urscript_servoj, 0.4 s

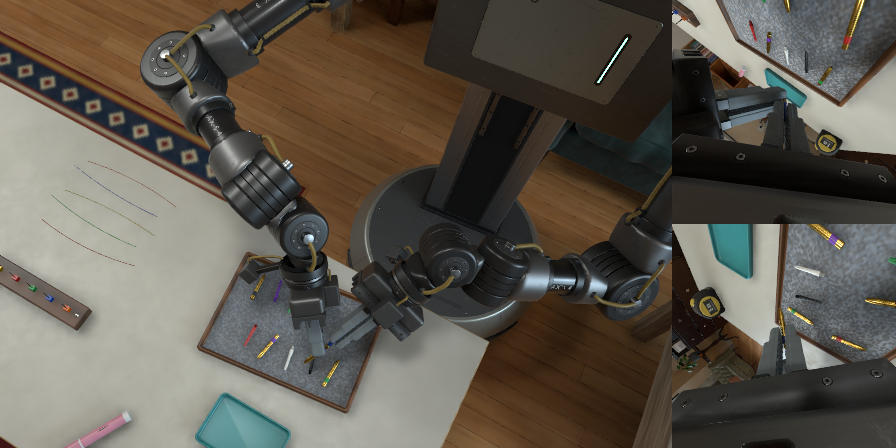R joints 64 39 -72 107 -58 -30 22, 586 -149 87, 47 39 -79, -73 -33 -60, 6. L joints 34 1 -55 99 -12 -66 77, 564 -122 102, 67 -47 -57, 20 86 -48, 4. Torso joints 714. Camera 826 -57 1033, -42 -14 -90, -41 91 5
servoj([1.1207, 0.6837, -1.2536, 1.8646, -1.0059, -0.5298, 0.3753]) # right
rq_move(242) # right
servoj([0.5975, 0.0139, -0.9654, 1.7320, -0.2014, -1.1605, 1.3467]) # left
rq_move(246) # left
set_torso([0.714])

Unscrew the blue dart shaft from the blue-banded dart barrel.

servoj([1.1195, 0.6860, -1.2523, 1.8665, -1.0018, -0.5338, 0.3733]) # right
rq_move(255) # right
servoj([0.3877, -0.1557, -0.7580, 1.7381, 0.0750, -1.1734, 1.8109]) # left
rq_move(255) # left
